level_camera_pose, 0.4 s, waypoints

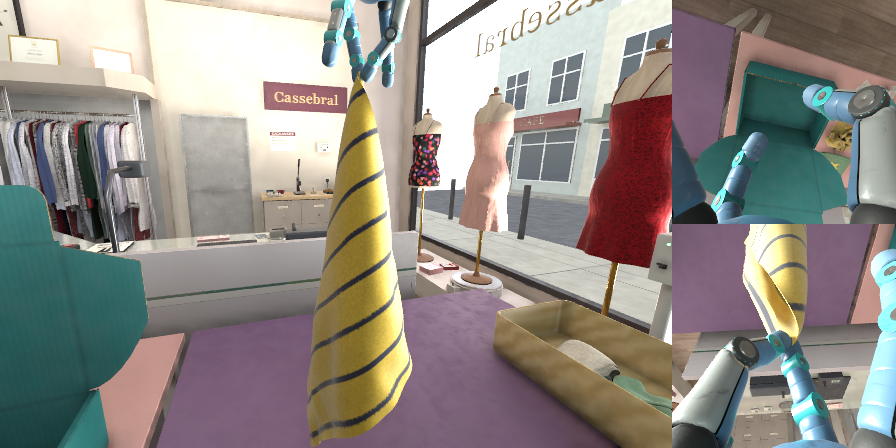R 33 -105 369, -8 99 14, -86 -14 50, 0, tips 0 -3 123, 75 0 121, 0 5 127, -75 0 122. L -319 -43 -1, -1 100 1, -18 0 -98, 40, tips 0 27 123, 95 0 109, 0 -27 123, -96 0 108. Base. Head -20 12. Camera 1259, 0 21 98, 100 0 0
R508474342492599514414486550000t500500500i500500500m500500500r500500500 L420489250499600501482500402040t500500500i500500500m500500500r500500500 B500500500 E500500

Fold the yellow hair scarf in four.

R512475344493599514403490521000t500526480m500457464r500500499
